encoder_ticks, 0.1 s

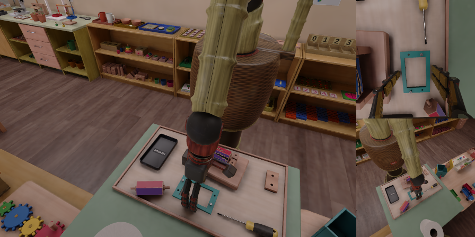R joints -8 17 75 62 0 26 97, 539 68 732, 0 0 -100, 100 2 0, 94. Torso joints 267. Camera 853 170 1312, -67 -36 -65, -47 88 0
1961,2243,2896,2754,2044,2342,3152,94,267

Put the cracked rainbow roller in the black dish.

1962,2227,2893,2765,2045,2350,3151,94,267
